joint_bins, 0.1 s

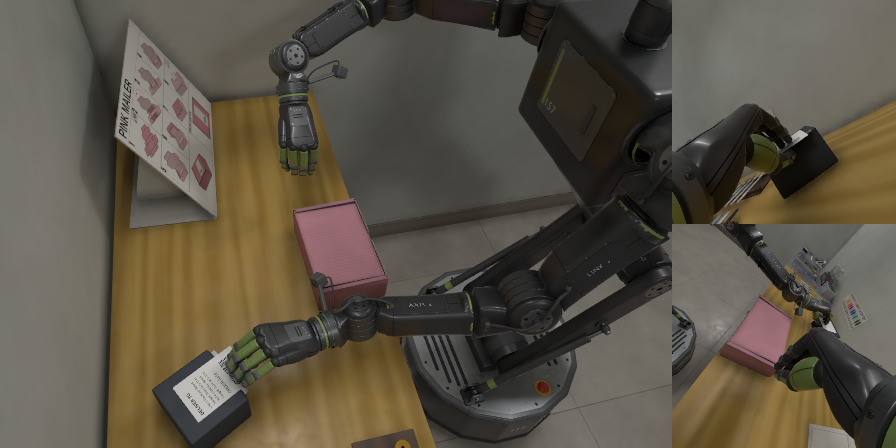R joints 82 42 -92 73 127 -61 -71, 536 -163 904, 0 11 -99, 4 99 11, 0, tips 15 41 124, 21 51 126, 4 49 125, -12 51 122, -28 53 109. L joints 33 6 -20 54 -91 -25 107, 731 215 839, 80 17 -58, -57 -12 -81, 9, tips 15 -32 124, 21 -57 125, 4 -56 125, -12 -56 122, -27 -58 109. Torso joints 413. Base. Camera 688 620 1680, -17 -62 -77, -97 23 4

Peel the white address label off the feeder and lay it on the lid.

128 128 128 128 128 128 128 0 128 128 128 128 128 128 128 128 128 128 128 128 128 128 128 128 128 128 128 128 128 128 0 128 128 128 128 129 128 128 129 128 128 128 128 128 129 128 128 128 128 128
